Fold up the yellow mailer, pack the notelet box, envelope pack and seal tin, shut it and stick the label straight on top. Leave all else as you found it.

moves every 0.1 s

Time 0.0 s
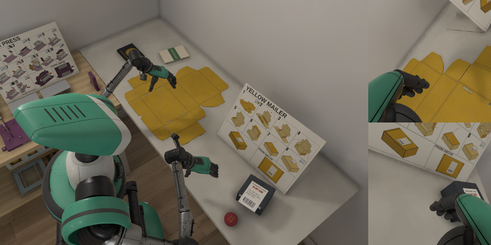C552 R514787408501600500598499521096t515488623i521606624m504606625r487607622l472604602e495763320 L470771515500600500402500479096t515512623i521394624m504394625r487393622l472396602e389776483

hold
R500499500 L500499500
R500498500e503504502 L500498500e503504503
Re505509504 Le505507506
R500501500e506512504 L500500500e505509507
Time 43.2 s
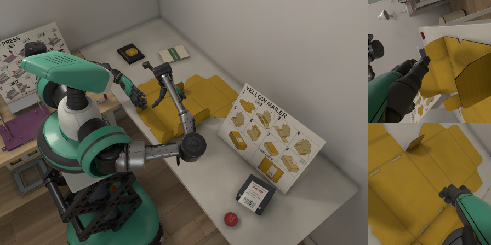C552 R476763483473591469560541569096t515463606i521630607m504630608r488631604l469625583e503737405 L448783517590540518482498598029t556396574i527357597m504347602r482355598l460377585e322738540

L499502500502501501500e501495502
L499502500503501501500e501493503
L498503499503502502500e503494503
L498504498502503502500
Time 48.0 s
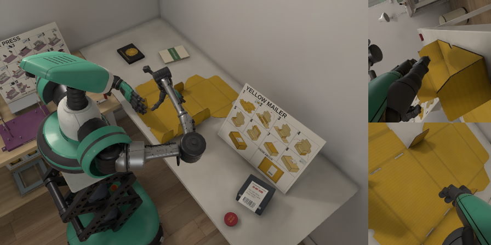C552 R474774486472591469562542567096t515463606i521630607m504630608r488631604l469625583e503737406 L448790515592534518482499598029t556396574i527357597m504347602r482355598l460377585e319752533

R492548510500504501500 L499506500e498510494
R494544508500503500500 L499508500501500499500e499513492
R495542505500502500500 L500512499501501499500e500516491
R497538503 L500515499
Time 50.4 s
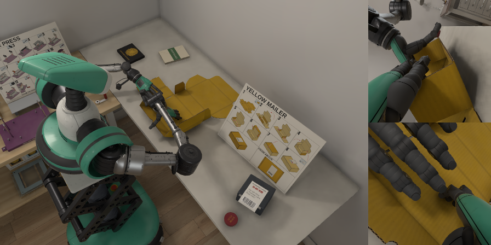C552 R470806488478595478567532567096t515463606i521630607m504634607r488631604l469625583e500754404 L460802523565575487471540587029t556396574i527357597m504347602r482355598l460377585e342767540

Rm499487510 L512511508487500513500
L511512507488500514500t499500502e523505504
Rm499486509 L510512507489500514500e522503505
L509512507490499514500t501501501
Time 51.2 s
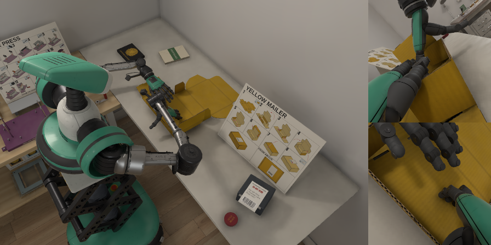C552 R470806488478595477567532568096t515463606i521630607m504632607r488631604l469625583e500754404 L465809527530587460451550572029t554396575i527357597m504347602r482355598l460377585e362771543

Rm498486510 L505516503491500514500t501500500
L503512501494500509500t500500501
Lt501501500
Rm498485510 L501505500t502501500
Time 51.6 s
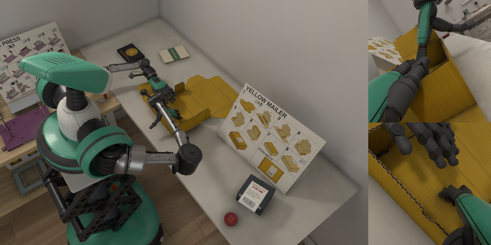C552 R470806488477595477566532568096t515463606i521630607m504631607r488631604l469625583e500754404 L466812527521586454446549568029t554396575i527357597m504347602r482355598l460377585e368772542

Lt502501500
hold
Rt503503504
Rt503508508m499491507
Rt504513510
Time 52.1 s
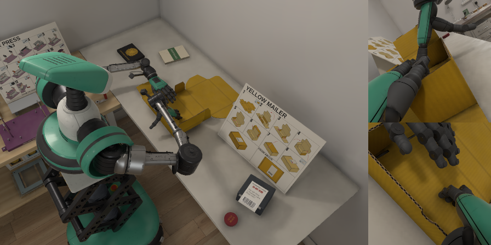C552 R470806488477595477566532568096t518469612i521630607m504632607r488631604l469625583e500754404 L466812527521586454446549568029t555396574i527357597m504347602r482355598l460377585e368772542

Rt503507506
Rt502514508
Rt498515507
Rt495516507m499494505
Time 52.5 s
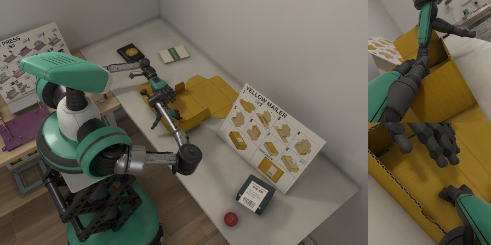C552 R470806488477595477566532567096t519486622i521630607m504632606r488631604l469625583e500754404 L466812527521586454446549568029t555396574i527357597m504347602r482355598l460377585e368772542

Rt495516505
Rt495517504
Rt494517503
Rt498517502i500499500
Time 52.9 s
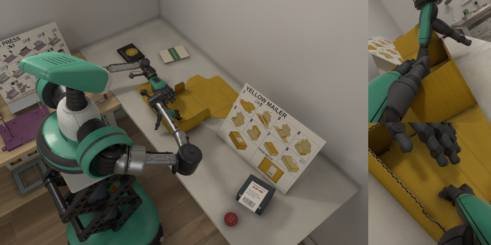C552 R470806488477594477566533567096t511506627i521631607m504633604r488631604l469625583e500754404 L466812527521586454446549568029t555396574i527357597m504347602r482355598l460377585e368772542

Rt499517501m499496504
Rt501516500
Rt501498500
Rt501498500
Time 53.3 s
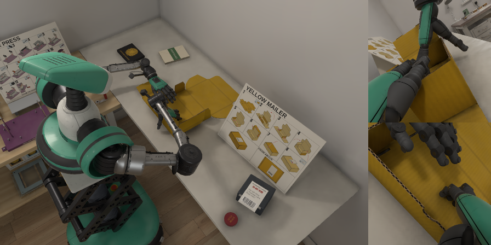C552 R470807487476594477566533567096t512518628i521631605m504634603r488631604l469625583e500754403 L466812527521586454446549568029t555396574i527357597m504347602r482355598l460377585e368772542

Rt501498500i500499501
Rt502505500m500497503
Lt502501501
Rt501502500
Rt501500500
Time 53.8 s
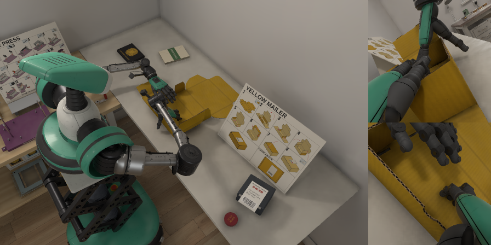C552 R470807487476594477566533567096t514521628i521632605m504634602r488632604l469625583e500754403 L466812527521586454446549568029t556396575i527357597m504347602r482355598l460377585e368772542

Ri500499501 Lt501501501
Rm500498502 Lt502501501
hold
Rt501500500m500498503 Lt500501500
Lt498499500
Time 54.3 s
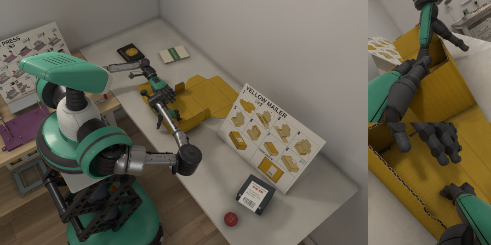C552 R470807487476594477566534567096t515521628i521633604m504635601r488632603l469625583e500754403 L466812527521586454446549568030t558397575i527357597m504347602r482355598l460377585e368772542

Ri500499501 Lt496499500
Rt498506500 Lt498499500
hold
Rt498505500
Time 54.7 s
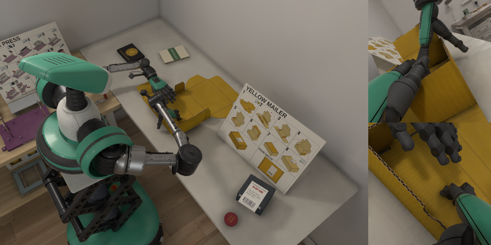C552 R470807487476594477566534567094t514525628i521633604m505635601r488632603l469625583e500754403 L466812527521586454446549568029t555396574i527357597m504347602r482355598l460377585e368772542

Rt499503500 Lt502501501
Lt502501501
hold
Rt500502499 Lt502501500
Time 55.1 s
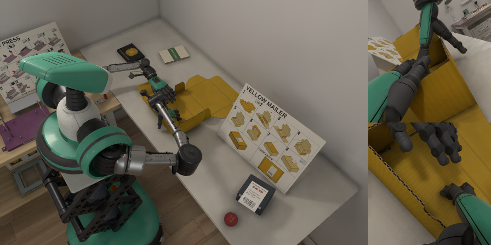C552 R470807487476594476566534567091t513528628i521633604m505635601r488632603l469625583e500754403 L466812527521586454446549568029t556396574i527357597m504347602r482355598l460377585e368772542

Rt506495499 Lt501501501
Rt504495499 Lt501501501
Rt500493500
Rt500493501
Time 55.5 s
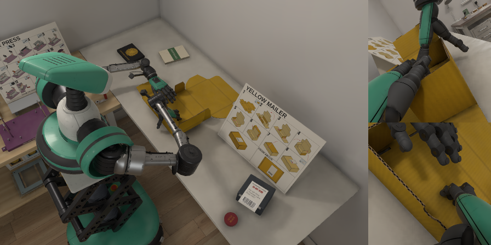C552 R470807487476594476566534567096t516522627i521633604m505635601r488632603l469625583e500754403 L466812527521586454446549568030t557397575i527357597m504347602r482355598l460377585e368772542

Rt500494500
Rt500494500
Rt498495500
Rt500495500 Lt500500501
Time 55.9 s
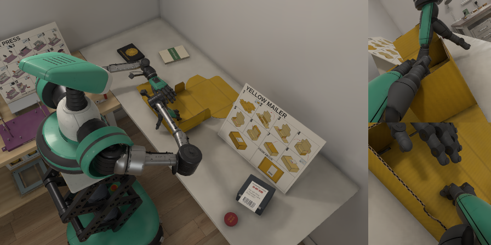C552 R470807487476594476566534567096t515515627i521633604m505635601r488632603l469625583e500754403 L466812527521586454446549568030t557397575i527357597m504347602r482355598l460377585e368772542

Rt498495499
Rt497496499 Lt501500500
Rt499496499 Lt499500500
Rt502496500
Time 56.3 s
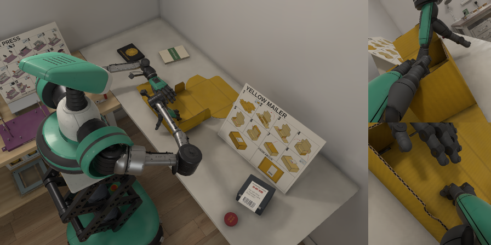C552 R470807487476594476566534567096t514510626i521633604m505635601r488632603l469625583e500754403 L466812527521586454446549568030t557397574i527357597m504347602r482355598l460377585e368772542

Rt502497500 Lt497499500
Rt502498500 Lt498500500
Rt502496500
Rt501496500
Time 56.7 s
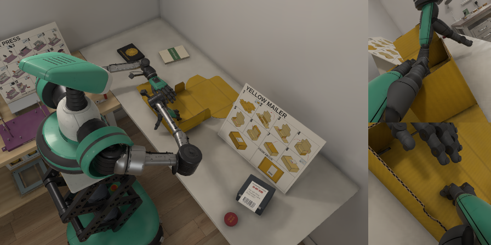C552 R470807487476594476566534567096t517505627i521633604m505635601r488632603l469625583e500754403 L466812527521586454446549568029t553396574i527357597m504347602r482355598l460377585e368772542

Rt498504500 Lt504502501
Rt497526500 Lt506502501
Rt500531500
Rt505523499 Lt502501501
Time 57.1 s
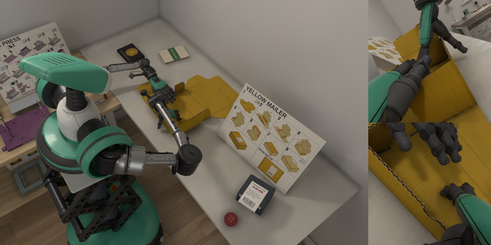C552 R470807487476594476566534567088t515530627i521633604m505635601r488632603l469625583e500754403 L466812527521586454446549568030t558397574i527357597m504347602r482355598l460377585e368772542

Rt503512499 Lt498500501
hold
Rt500497500 Lt498500500
Rt500496500
Lt499500500
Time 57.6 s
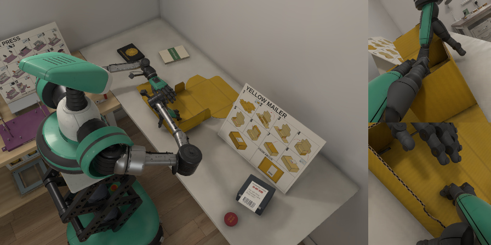C552 R470807487476594477566534567085t518534626i521633604m505635601r488632603l469625583e500754403 L466812527521586454446549568029t553396574i527357597m504347602r482355598l460377585e368772542

Rt500496500 Lt503501501
Rt500496500
Rt500495501
Rt501500501
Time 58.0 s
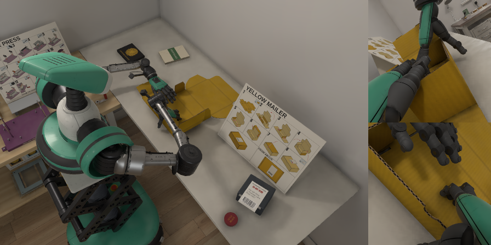C552 R470807487476594476566534567089t517529627i521633604m505635601r488632603l469625583e500754403 L466812527521586454446549568029t556396574i527357597m504347602r482355598l460377585e368772542

Rt501503500 Lt501501500
R499514495t499505499 L499505499 B502500500
R496514493492501507500t498505499 L496505497 B505500500
R494514491t500503500 L494506495t500500501 B508501500
